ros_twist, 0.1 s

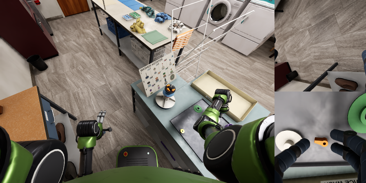R 413 -650 60, 2 1 -100, 83 56 2, 31, tips 0 -25 146, 12 23 147, -12 23 147. L 316 224 193, 64 -1 -77, -77 1 -64, 126, tips 0 75 145, 12 -74 147, -12 -74 147. Base. Camera 102 -4 915, 54 -1 -84, -3 -100 0

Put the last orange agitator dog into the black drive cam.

right_twist: {linear: {x: 0.014, y: -0.020, z: -0.041}, angular: {x: 0.00, y: 0.00, z: 0.00}}
right_gripper: {position: 0.031}
right_thumb: {thumb_x: 0.000, thumb_y: 0.000, thumb_z: 0.000}
right_index: {index_x: 0.000, index_y: 0.000, index_z: 0.000}
right_middle: {middle_x: 0.000, middle_y: 0.000, middle_z: 0.000}
left_twist: {linear: {x: 0.000, y: 0.000, z: 0.000}, angular: {x: 0.00, y: 0.00, z: 0.00}}
left_gripper: {position: 0.126}
left_thumb: {thumb_x: 0.000, thumb_y: 0.000, thumb_z: 0.000}
left_index: {index_x: 0.000, index_y: 0.000, index_z: 0.000}
left_middle: {middle_x: 0.000, middle_y: 0.000, middle_z: 0.000}
cmd_vel: {linear: {x: 0.000, y: 0.000}, angular: {z: 0.00}}
